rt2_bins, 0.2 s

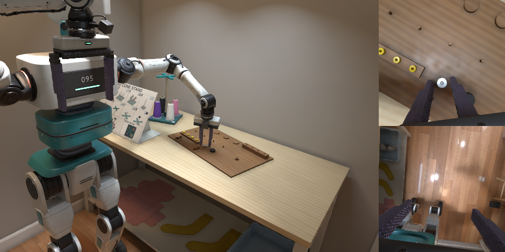R 410 -162 458, 0 0 -100, 0 -100 0, 128. L 306 580 36, -9 18 -98, 91 40 -1, 36. Base. Camera 1058 -550 701, -56 73 -39, 77 63 6

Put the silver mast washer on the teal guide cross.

0 128 128 128 128 128 128 0 128 128 124 128 128 129 183 128 128 128
